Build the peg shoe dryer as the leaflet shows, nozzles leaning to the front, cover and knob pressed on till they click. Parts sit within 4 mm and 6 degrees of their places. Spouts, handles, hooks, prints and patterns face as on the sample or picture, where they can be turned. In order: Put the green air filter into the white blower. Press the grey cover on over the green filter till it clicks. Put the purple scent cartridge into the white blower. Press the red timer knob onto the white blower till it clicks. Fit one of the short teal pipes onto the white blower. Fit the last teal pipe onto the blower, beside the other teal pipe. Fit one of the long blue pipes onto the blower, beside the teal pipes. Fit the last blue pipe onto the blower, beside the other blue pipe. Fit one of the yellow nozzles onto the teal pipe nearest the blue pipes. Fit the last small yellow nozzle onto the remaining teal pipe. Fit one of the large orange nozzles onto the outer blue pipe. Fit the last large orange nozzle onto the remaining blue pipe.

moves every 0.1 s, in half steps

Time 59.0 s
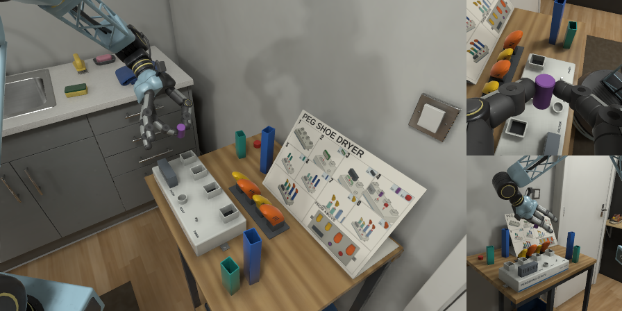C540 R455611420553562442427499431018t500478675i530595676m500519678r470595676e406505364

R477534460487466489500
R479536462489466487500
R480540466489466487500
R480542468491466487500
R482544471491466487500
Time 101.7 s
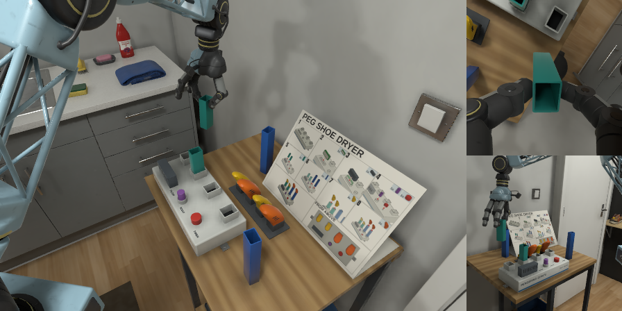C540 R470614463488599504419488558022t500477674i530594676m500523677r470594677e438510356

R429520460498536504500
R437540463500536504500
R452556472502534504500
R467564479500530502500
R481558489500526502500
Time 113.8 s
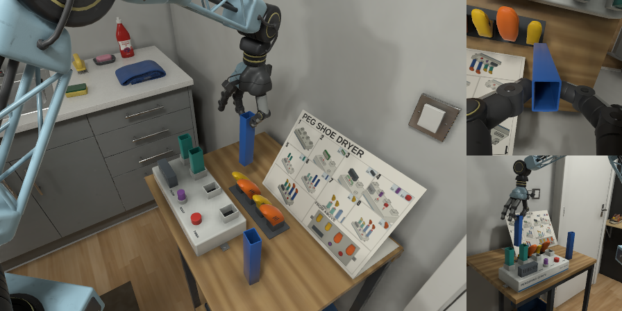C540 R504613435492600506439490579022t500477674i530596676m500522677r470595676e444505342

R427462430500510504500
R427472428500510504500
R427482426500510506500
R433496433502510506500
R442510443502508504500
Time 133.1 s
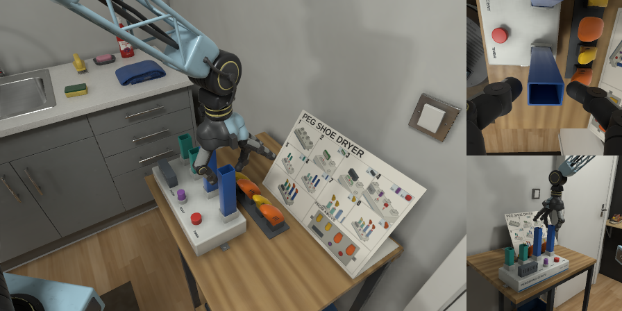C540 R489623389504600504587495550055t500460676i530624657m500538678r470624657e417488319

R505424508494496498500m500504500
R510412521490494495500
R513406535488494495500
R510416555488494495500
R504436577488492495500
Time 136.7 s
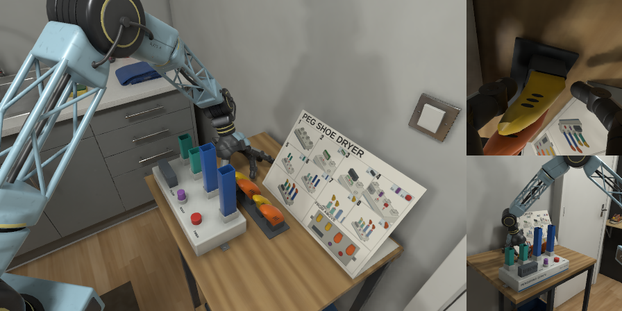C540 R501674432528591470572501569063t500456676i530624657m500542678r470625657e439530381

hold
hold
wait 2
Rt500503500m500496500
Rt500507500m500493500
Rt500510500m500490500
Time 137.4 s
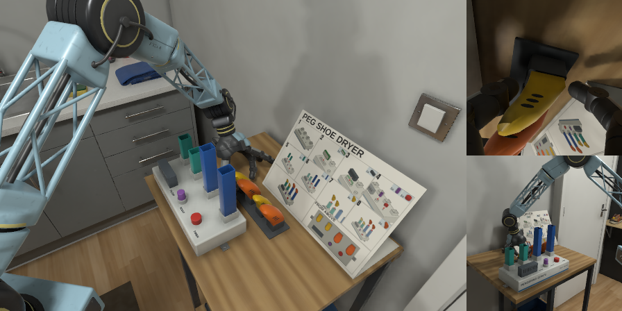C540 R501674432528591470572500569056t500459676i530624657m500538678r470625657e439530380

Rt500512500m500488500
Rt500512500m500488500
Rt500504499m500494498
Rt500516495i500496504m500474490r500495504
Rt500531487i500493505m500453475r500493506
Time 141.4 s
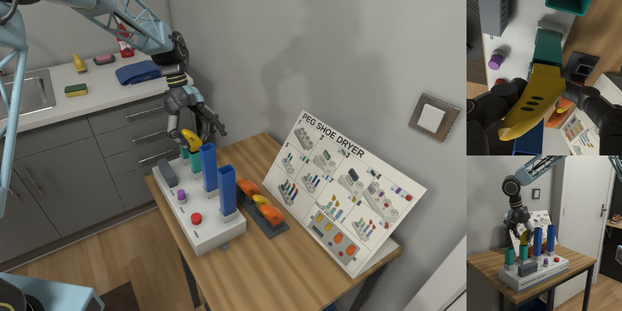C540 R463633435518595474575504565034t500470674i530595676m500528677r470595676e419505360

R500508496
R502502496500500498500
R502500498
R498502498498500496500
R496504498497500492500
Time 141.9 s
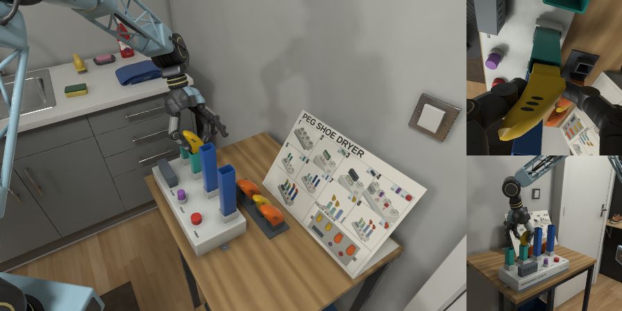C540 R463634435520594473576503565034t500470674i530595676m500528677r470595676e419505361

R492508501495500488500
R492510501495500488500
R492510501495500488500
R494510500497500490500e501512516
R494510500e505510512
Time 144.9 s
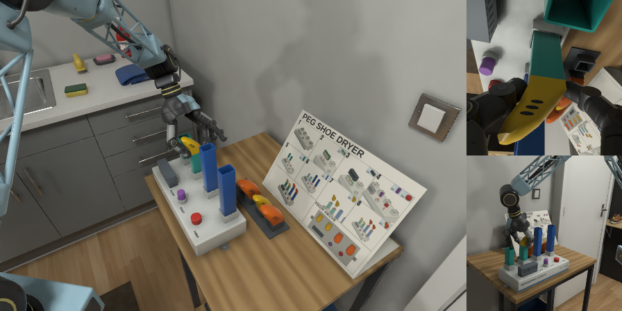C540 R462640435530590469576498565039t500468675i530595676m500531678r470595676e416508367

Rt500464500i500485505m500523502r500486504
Rt500464498i500485505m500523501r500486504
Rt500484499i500485503m500515499r500485503
Rt500501500i500489501m500506498r500488502
Rt500507501i500491500m500501499r500490501
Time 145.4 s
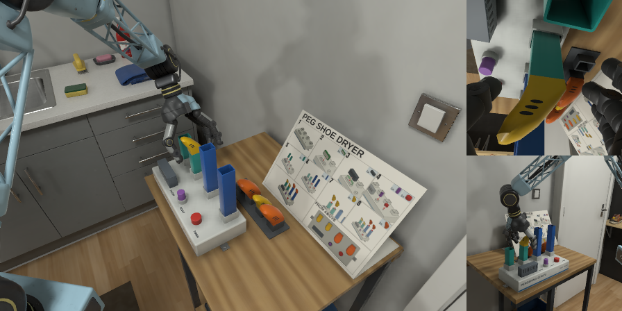C540 R462640435530590469576498565095t500439675i530573681m500557678r470574681e416508367

Rt500506501i500491500r500490500
Ri500491499m500498500r500491500
Ri500491499r500492499
Ri500492499m500499500r500492499
Ri500492498r500492498
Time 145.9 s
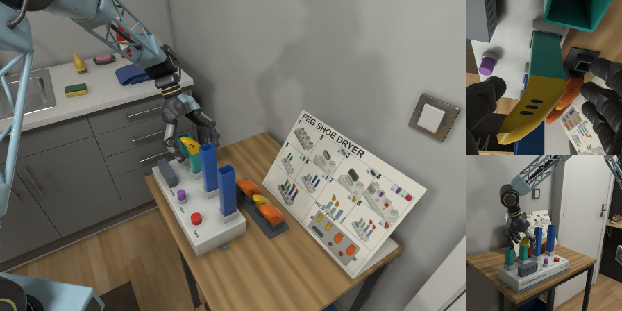C540 R462640435530590469576498565089t500442676i530560680m500555678r470561680e416508367

Ri500493498r500493498
hold
R492490501r500498499
R484470505
R471446510
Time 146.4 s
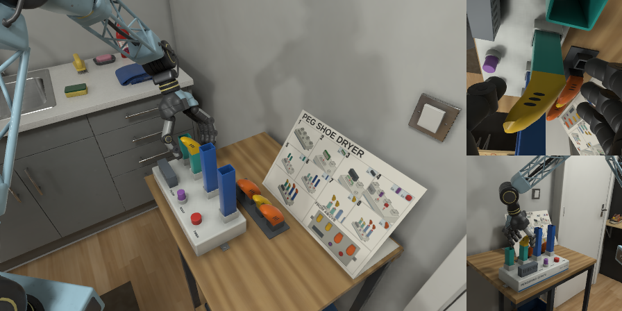C540 R460636436529590469576498565089t500443676i530554678m500555678r470555678e415507366

R459430511
R453418512500502500500
R457406513502502500500
R469398510504504502500
R486396505504504502500
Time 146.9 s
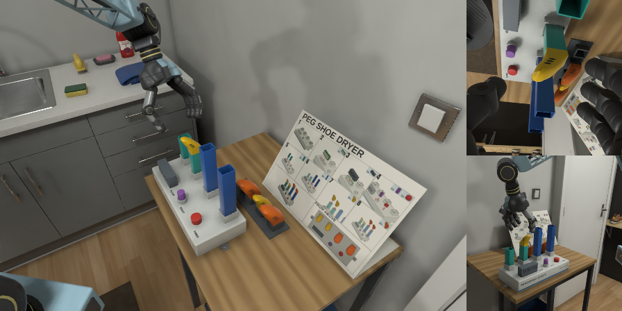C540 R451612439528591471577497564089t500443676i530554678m500555678r470555678e409501357

R504396498504504502500
R523398488504504502500
R544412475504506502500
R569438465504506502500
R587476459504504502500
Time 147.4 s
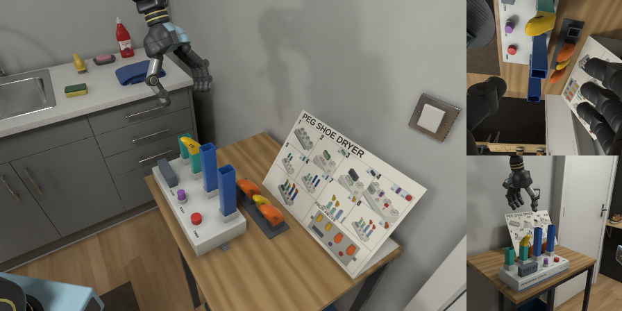C540 R462590434525593474580496560089t500443676i530554678m500555678r470555678e409495346

R592510455504504502500e539500485
R588536455506504502500
R584554456506504502500
R577564458506504502500
R573570461506504502500
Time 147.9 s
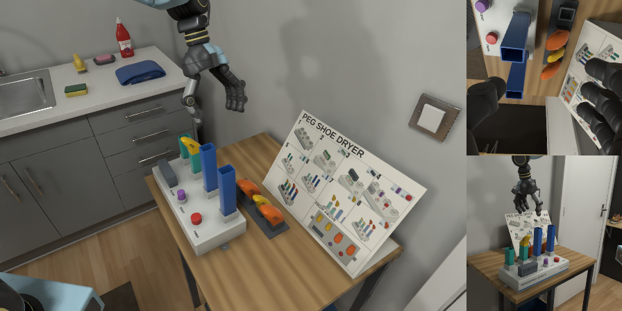C540 R485602423521595477582496557089t500443676i530554678m500555678r470555678e417495343

R569576463506504500500
R565580463506504500500
R559584466506504500500
R557586466506506500500
R551590468506504500500
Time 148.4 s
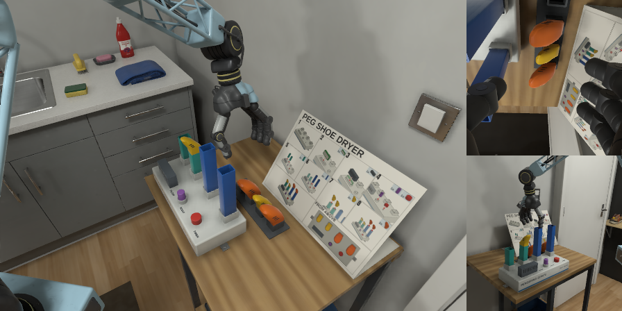C540 R503624414518596480585495553089t500443676i530554678m500555678r470555678e427500346

R546594469508504503500
R538592473
R532586476506504500500
R521576482506504500500
R513560485e539526513
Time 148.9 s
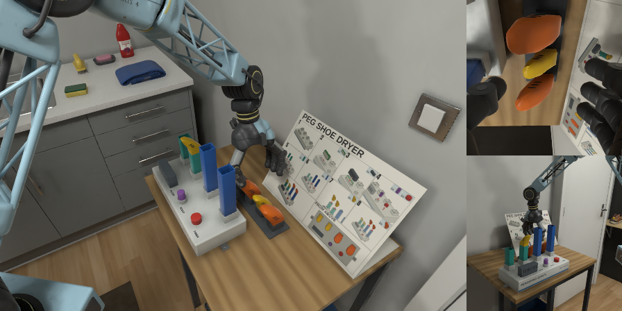C540 R512647409516597484586494550089t500443676i530554678m500555678r470555678e438507352

R507538492
R500516496502500498500
hold
hold
hold
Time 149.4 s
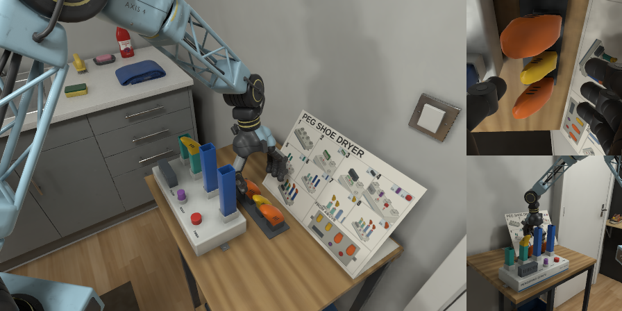C540 R513650408516598485586493550089t500443676i530554678m500555678r470555678e440508352

R502522496
R507544492
R509566491
R511574489502500500500
R509570489
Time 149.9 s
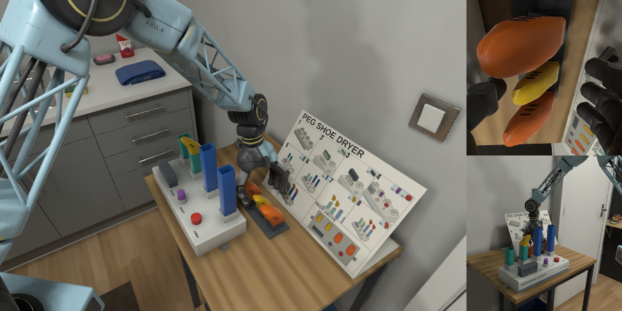C540 R516664406516598485586493550089t500443676i530554678m500555678r470555678e445514357

R507560488
R505548492
R502534494
R500518494
hold
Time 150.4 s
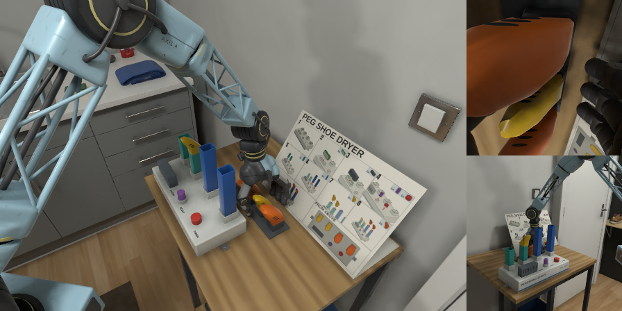C540 R517674405516598486586493550089t500443676i530554678m500555678r470555678e450519361

hold
hold
Rt500522500m500480500
Rt500527500m500484502
Rm500478498
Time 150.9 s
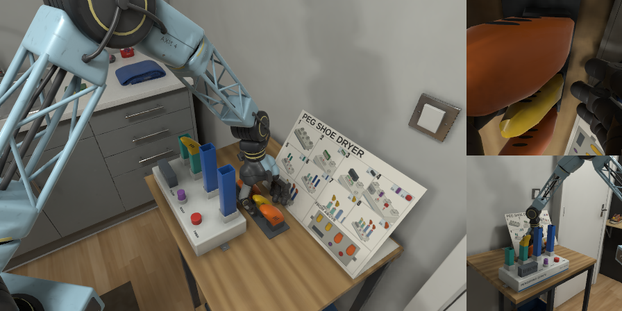C540 R517674405516598486586493550056t500461676i530554678m500540679r470555678e449519361

Rt500513500m500479497
Rm500479496
Rm500482497
Rt500504499m500481495
Rt500507499m500480494
Rt500510498
R496500498t500512497
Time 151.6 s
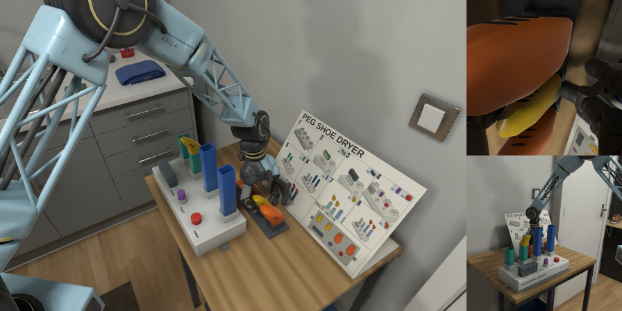C540 R517674405517598486586493550036t500467676i530554678m500526678r470555678e449519361

Rt500515496
Rt500516496
R496498498
R498484498
R498468500
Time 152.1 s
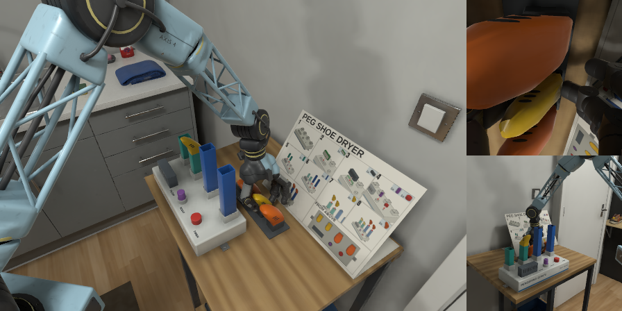C540 R517672405516598486586493550036t500469676i530554678m500528678r470555678e449519361

R500446504
R503430510500500502500
R505414518
R500406528502500504500e494478471
R487402535e490480475
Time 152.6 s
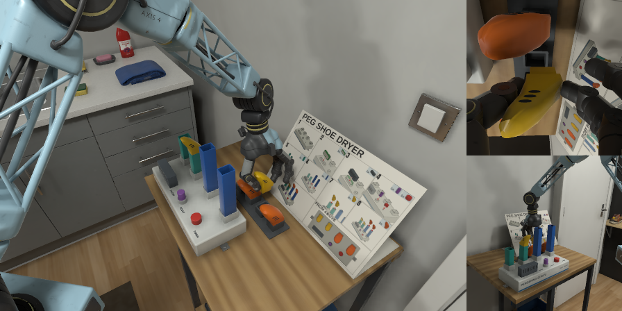C540 R518651410514598487586494550036t500469676i530554678m500528678r470555678e445511354

R483410535
R486444525500500502500
R491482509
hold
hold
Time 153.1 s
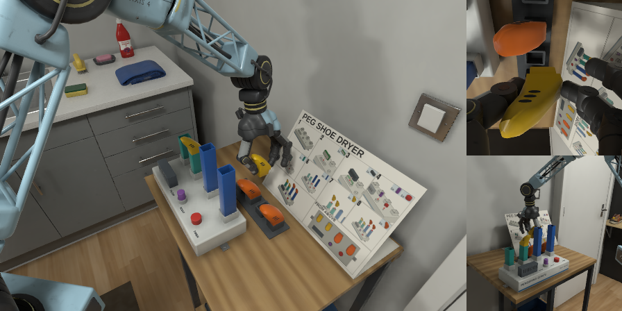C540 R516641414513598487587495550036t500469676i530554678m500528678r470555678e441508351

hold
hold
R479468518t500516495i500559488m500477492r500558488
R457436541502500502500t500531487i500561486m500455478r500561486
R436426553502500504500t500543478i500543490m500440461r500543490
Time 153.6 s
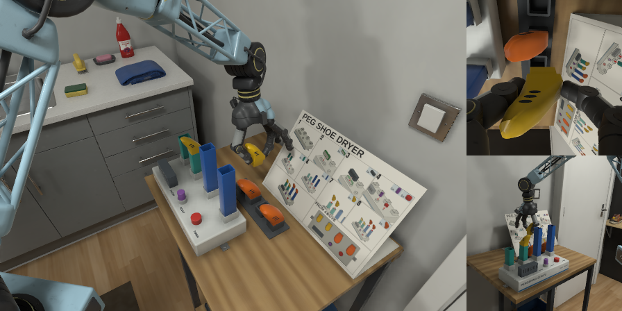C540 R510632420512598488587496550034t500470676i530606670m500527678r470606670e438506350

R430438553502500504500i500505499r500505499
R424452554t500541479i500493504r500492505
R418460554502500502500t500540480i500492505r500492505
R412468553502500504500i500493504r500494503
R410478551i500493504r500494503
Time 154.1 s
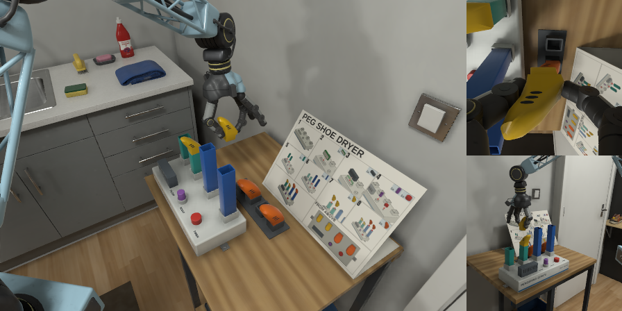C540 R488621434509599489587497550034t500471675i530601674m500528678r470601674e429503351

R406488551502500504500
R404492549502500504500i500497501r500496502e487506519
R404500547502500504500
R406508545502500504500i500498500r500497501
R413518541502500504500
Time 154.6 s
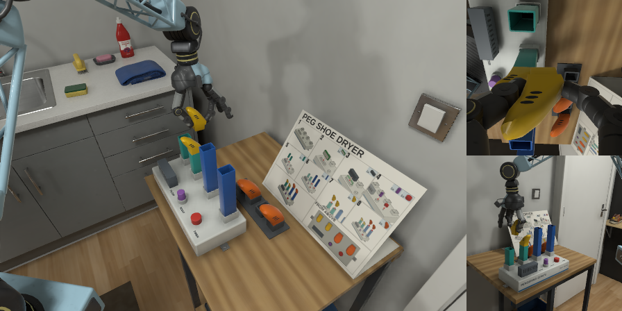C540 R464621448506599490587500550034t500471675i530595676m500528678r470595676e422503355

R425522534
R446526524
R465526513502500502500
R482518505
hold
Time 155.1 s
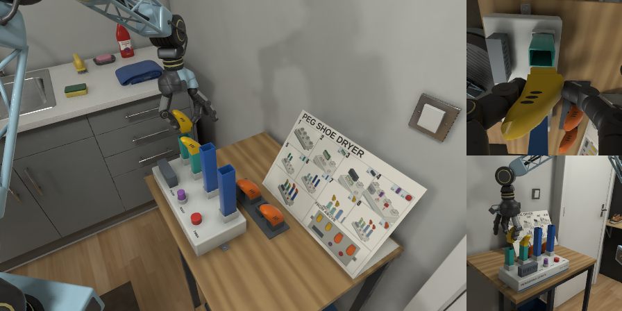C540 R454626453505599490587501550034t500471675i530595676m500528678r470595676e419505360

hold
hold
R488510503504500498500
R479520506506498496500
R482526505504498496500
R494526500
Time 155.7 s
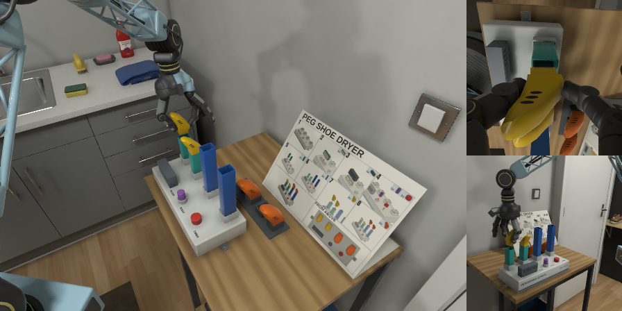C540 R451629454507600493586498550034t500471675i530595676m500528678r470595676e418505361

R500524498
R498518498
R498508498
R500502496
R502500496
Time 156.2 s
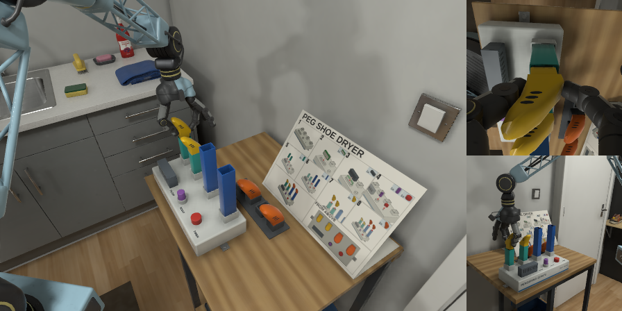C540 R451633454507600493586498550034t500471675i530595676m500528678r470595676e418506362

R502502498500500498500
R498504500498500494500
R494504500497500490500
R490506501495500488500
R492510501495500488500
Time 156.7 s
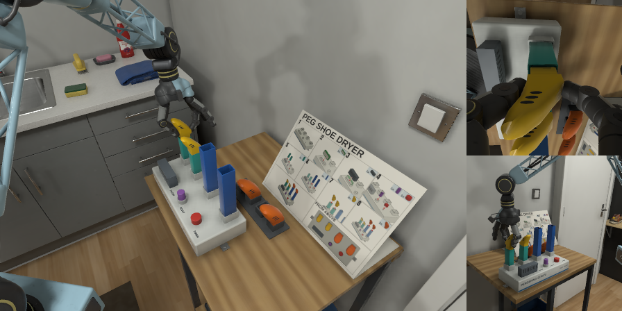C540 R451634454513599491586493550034t500471675i530595676m500528678r470595676e415506364

R492512501495500490500
R492510499497500492500
R494508498498500494500
R496508498
hold
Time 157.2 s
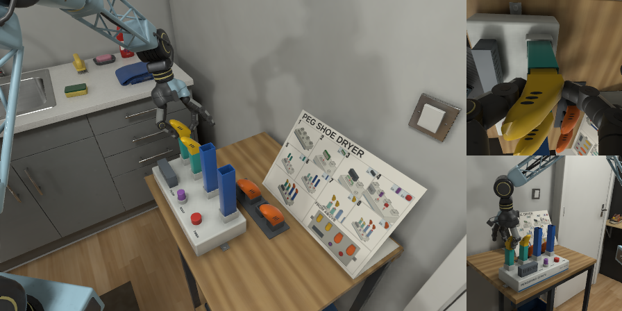C540 R451635454519598489586489550034t500471675i530595676m500528678r470595676e412507366

hold
R496512498
R496518498
R496524498
R496524498
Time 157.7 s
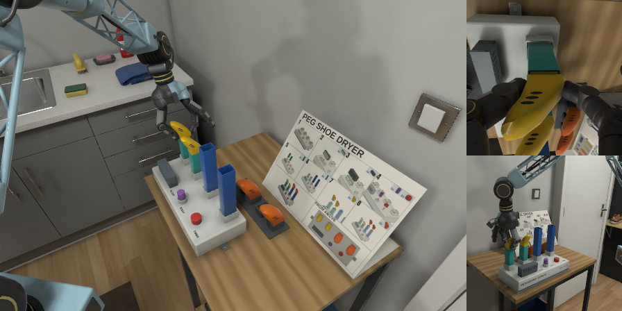C540 R451638454519598489586489550034t500471675i530595676m500528678r470595676e412508367

R496522498
R496520498
R496516498
Rt500539482
R496510498t500540480m500440462
R496506498
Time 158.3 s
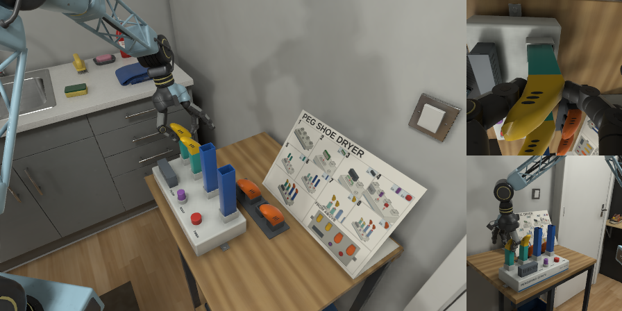C540 R450639454519598489586489551033t500472674i530595676m500528678r470595676e412509368

R496504498
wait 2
Rt500521492m500465486
Rt500500501m500499500
Rt500499500m500500501
hold
Rm500498500
R498502498i500502499m500498499r500502499
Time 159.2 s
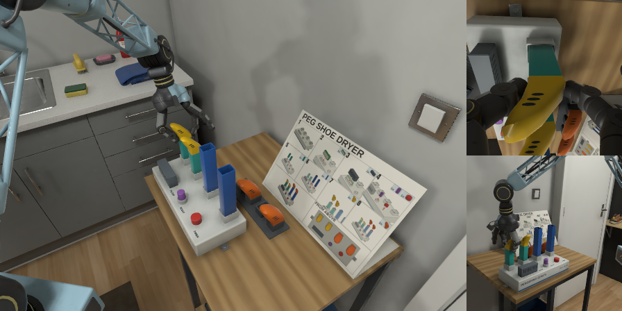C540 R450640454519598489586489551038t500470675i530595676m500531679r470595676e412509368

hold
Rt500477500i500492502m500520500r500495501
Rt500467499i500481506m500522501r500483506
Rt500467498i500481506m500522500r500482506
Rt500486500i500482504m500510499r500483504
Rt500501501i500487502m500501499r500489502
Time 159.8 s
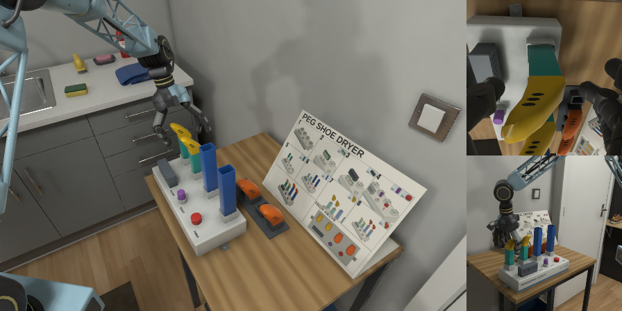C540 R450640454519598489586489551091t500440674i530576681m500554679r470578681e412509368

Rt500507502i500490500m500497499r500491500
Rt500506501i500491500r500491500
Ri500492499r500492500
Ri500492499r500492499
Ri500492498r500492499
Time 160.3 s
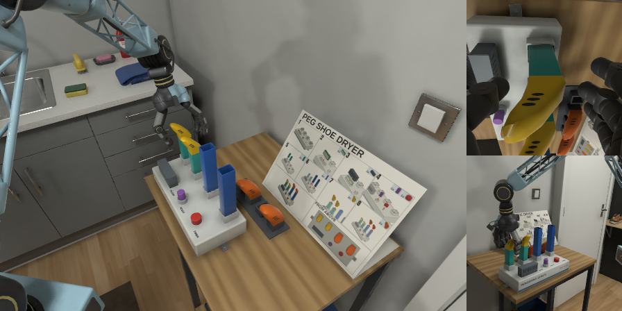C540 R450640454519598489586489551082t500446676i530561681m500551678r470564681e412509368

Ri500492498r500492498
Ri500492498r500492498
Rr500492498
R494488500i500497499
R488468501r500497499e507494490
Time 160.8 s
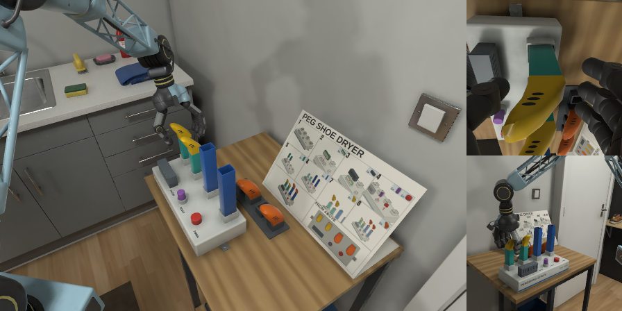C540 R450639454519598489586489551081t500447676i530551678m500551678r470552679e412508368

R478442500
R468424500
R468412498
R482406497496502498500
R521422488494506496500
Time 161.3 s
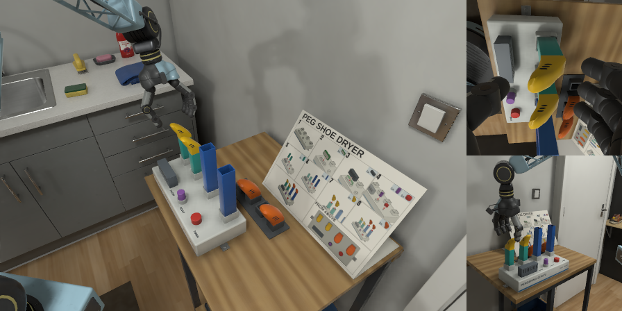C540 R444618454519597489586489550081t500447676i530550678m500551678r470551678e408502359

R564460477492506493500
R595496467490506493500
R603520464490508493500
R597534463491508491500
R591544463491506491500
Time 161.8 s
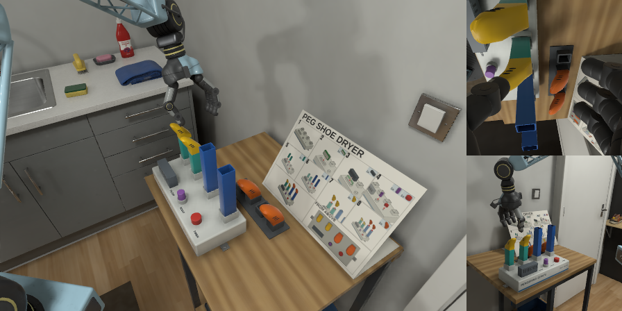C540 R467617446524595480588487545081t500447676i530550678m500551678r470551678e414504360

R587552463491506491500e542530529
R585558462491506491500
R579566460493506491500
R569572459493506491500
R559574460493506491500
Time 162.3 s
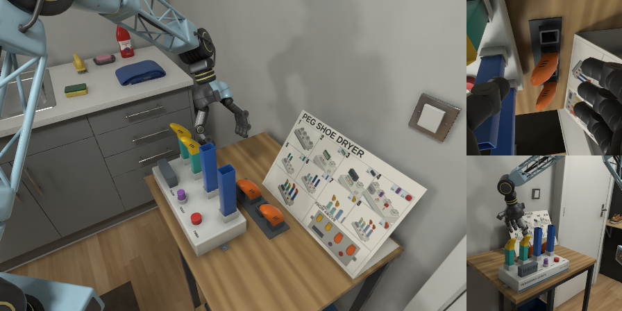C540 R490633436529591471590485541081t500447676i530550678m500551678r470551678e423511368

R551574464492506493500
R538568469492504493500
R524554474494504494500
R511534483
R503514492
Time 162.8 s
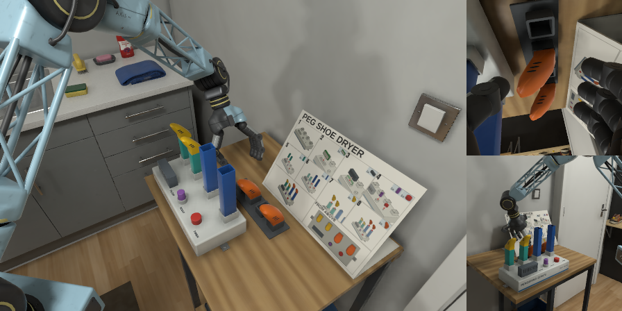C540 R499649429531588464591483538081t500447676i530550678m500551678r470551678e427519375

hold
hold
hold
hold
R505516490
R511534483
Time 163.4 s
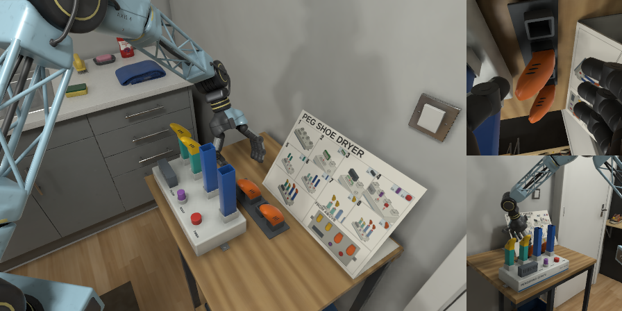C540 R500651428532588464591483538081t500447676i530550678m500551678r470551678e427519375

R518550475e529526514
R518558473500502500500e533530517
R518564471e531532518
R520562473e529532518
R518556473e527532516
